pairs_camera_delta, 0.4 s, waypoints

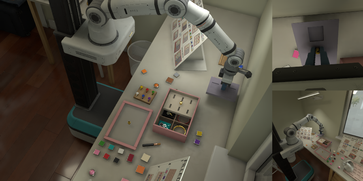R 460 -21 1496, 0 60 80, -39 74 -55, 12. Base. Camera 1279, 0 -60 -80

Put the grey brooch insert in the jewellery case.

position x=-58 y=+11 z=-51 rotation rx=+0.6 ry=+0.0 rz=+0.0 grip=-12 | base forward=+0 left=+0 turn_left=+0.0
